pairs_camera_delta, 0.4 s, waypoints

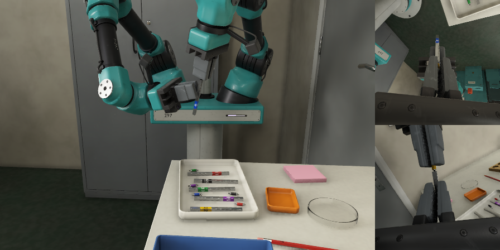R 13 -85 803, 84 -7 -54, -46 44 -77, 6. L 36 -124 768, -17 81 56, -60 37 -71, 5. Camera 347, 0 -96 -29

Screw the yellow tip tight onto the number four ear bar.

R: position x=+0 y=+0 z=+0 rotation rx=+0.0 ry=-0.2 rz=-0.1 grip=-5 | L: position x=+0 y=+0 z=+0 rotation rx=-8.1 ry=+39.9 rz=+27.5 grip=+1
